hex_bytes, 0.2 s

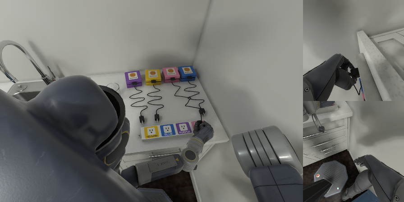R 266 619 -99, -53 84 -9, 60 44 67, 96, tips 15 -12 123, 21 106 124, 4 106 125, -13 107 122, -28 104 102. L 248 628 352, -3 39 92, -98 16 -10, 7, tips 9 -34 122, 15 -67 126, 6 -45 62, -10 -43 56, -22 -42 51. Base. Head 48 51. Camera 678, 0 78 63, 100 0 0

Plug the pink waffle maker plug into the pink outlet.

7FB7FE80080080080000080080080080080080080080080080080080080080080081E81380782380C7D8FFF800800800800800800800800800800800800800800800800800800800800
